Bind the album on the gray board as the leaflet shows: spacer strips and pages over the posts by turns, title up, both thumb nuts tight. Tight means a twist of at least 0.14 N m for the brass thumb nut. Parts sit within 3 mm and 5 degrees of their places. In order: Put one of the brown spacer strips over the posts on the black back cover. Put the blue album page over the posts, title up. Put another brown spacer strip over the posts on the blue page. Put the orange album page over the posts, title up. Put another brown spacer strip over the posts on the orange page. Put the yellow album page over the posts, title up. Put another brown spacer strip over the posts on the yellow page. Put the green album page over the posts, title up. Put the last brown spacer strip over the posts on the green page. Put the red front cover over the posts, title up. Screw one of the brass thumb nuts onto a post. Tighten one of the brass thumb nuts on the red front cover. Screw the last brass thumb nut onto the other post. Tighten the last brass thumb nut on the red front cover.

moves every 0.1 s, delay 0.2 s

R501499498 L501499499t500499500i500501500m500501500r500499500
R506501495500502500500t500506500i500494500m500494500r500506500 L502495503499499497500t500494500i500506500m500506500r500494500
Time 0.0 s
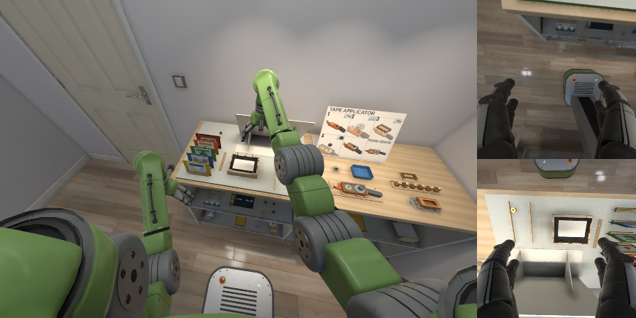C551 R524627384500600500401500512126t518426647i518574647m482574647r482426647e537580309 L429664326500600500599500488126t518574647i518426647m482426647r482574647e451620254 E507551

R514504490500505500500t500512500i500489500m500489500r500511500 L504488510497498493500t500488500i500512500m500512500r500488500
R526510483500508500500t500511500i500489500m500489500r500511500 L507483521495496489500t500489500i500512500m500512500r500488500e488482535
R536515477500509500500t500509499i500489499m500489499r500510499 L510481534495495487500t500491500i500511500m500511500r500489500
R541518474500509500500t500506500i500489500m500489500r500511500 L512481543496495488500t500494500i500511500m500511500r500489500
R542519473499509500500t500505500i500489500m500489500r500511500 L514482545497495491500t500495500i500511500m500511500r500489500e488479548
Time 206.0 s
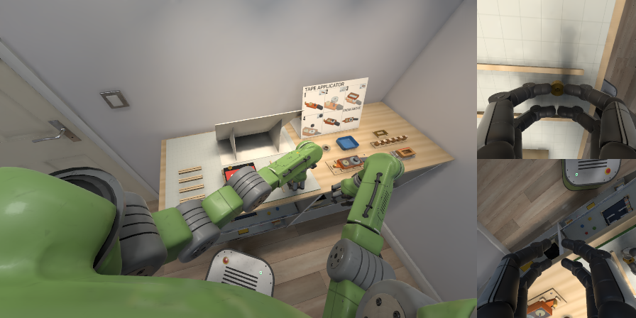C555 R608664313500600500406500534015t519485646i518516647m482515647r482484646e565607249 L563680341500600500535500406014t518516631i518486631m482491629r482510629e502603293 E516554

L455479508500475501500
L454481508499476501500t500497499i500504499m500501500r500499500
L453482509499477501500i500505498m500502499
L453484509499477501500r500498499
L452486508500476501500
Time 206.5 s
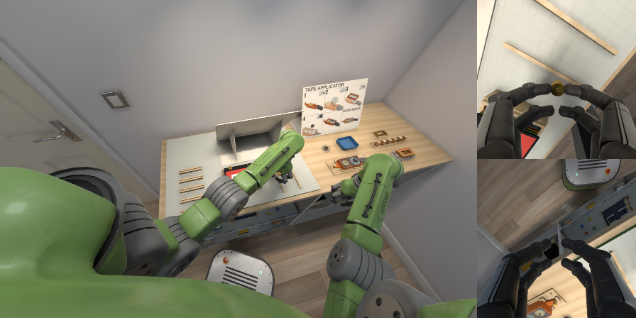C555 R609665313500600500406500534015t519485646i518516647m482515647r482484646e565607249 L542669346501600500573500432015t518516631i518486631m482490630r482511630e487605289 E516554

L452488508500475501500i500504498
L454492508499474501500m500499500r500501500e480501496
Re500501501 L459496507499473501500t500498499e483507497
L468501505500476501500i499503498m500499501r500501501e488506498
L480502504500481501500e493501499
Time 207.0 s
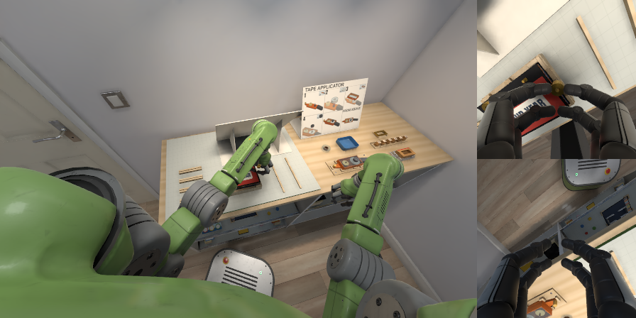C555 R609664313500600500406500534015t519485646i518516647m482515647r482484646e566607250 L518662350500600500596499471014t518516631i518486631m482491629r482510629e475605286 E516554

L490502501500489501500e497500501
hold
L499500499i499504499
hold
Li499503499
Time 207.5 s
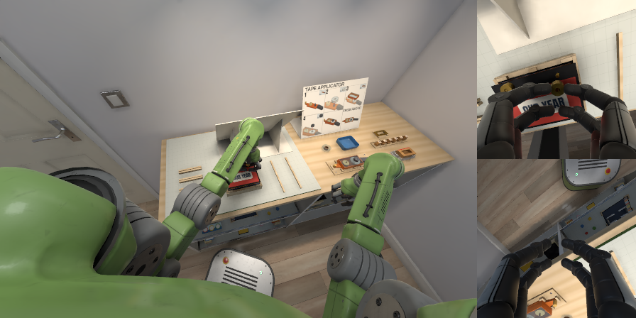C555 R609664313500600500406500534015t519485646i518516647m482515647r482484646e565606249 L511663352500600500600500493015t518517631i518486631m482490630r482511630e473605285 E516554

Li499503498
L499500500i499503498
L499501502i499503498
L499502504i499503499
L499503504i499504499
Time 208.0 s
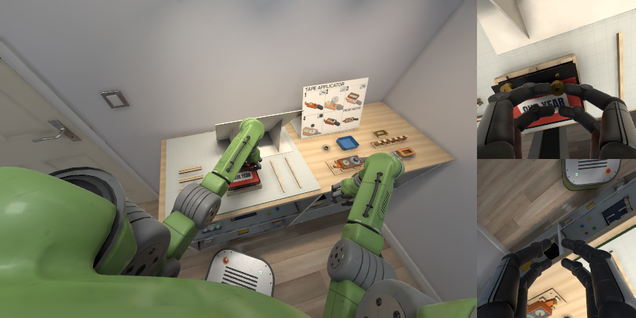C555 R609664313500600500406500534015t519485646i518516647m482515647r482484646e565606249 L511663352499600500600501493015t518517631i518486631m482490630r482511630e473605285 E516554

L500502505500500499500i499504499
L500502504i499504498
L499502502i499504498
L499502500i499503498
L499503499i499503498
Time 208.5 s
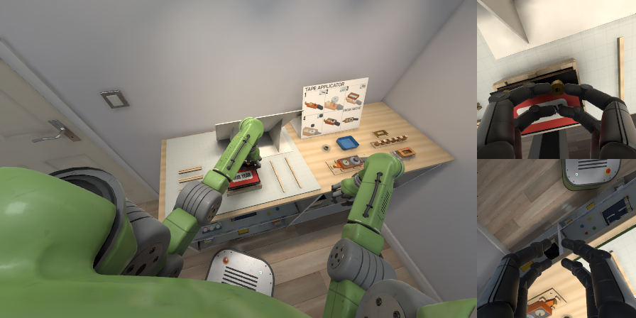C555 R609664313500600500406500534015t519485646i518516647m482515647r482484646e565606249 L511665354500600499600500493015t518517631i518486631m482490630r482511630e473606287 E516554

L499504499i499503498
L499505499i499503499
L499505499i499504499
Li499504499
L499501499i499504498
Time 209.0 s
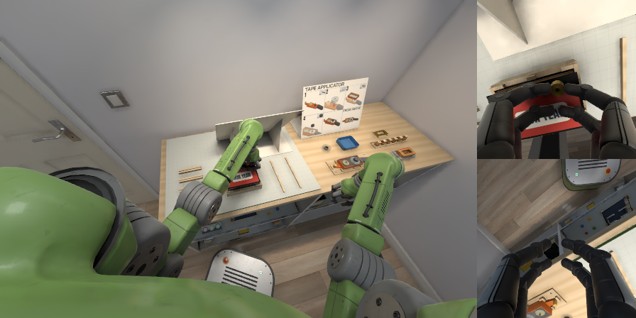C555 R609664313500600500406500534015t519485646i518516647m482515647r482484646e565606249 L511667355500600499600500493015t518517631i518486631m482490630r482511630e473607287 E516554

Li499504498
Li499504498m500500499
L499500499500501500500t500497499i499504498m500501499r500499499
L498500500500514500500i499504498
L496499500500531500500i499505498
L494499502500545500500i499505498m500501500r500499500
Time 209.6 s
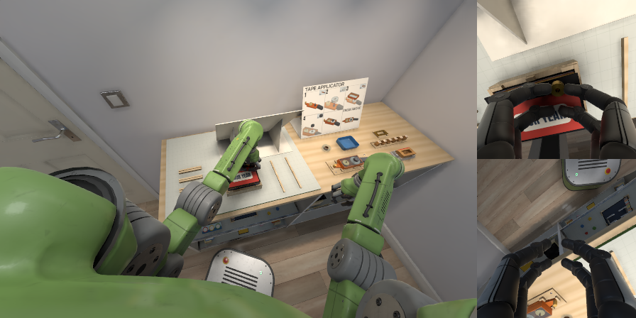C555 R609664313500600500406500534015t519485646i518516647m482515647r482484646e565606250 L511668355500600500600500490014t518516631i518486631m482491629r482510629e473607287 E516554

L493500504500553500500i499506498
L494500505500557500500i499505498
L494500506500558500500i499505498
L496500507500557500500t500498499i499504498m500499500r500501500
L498500507500557500500i499504498
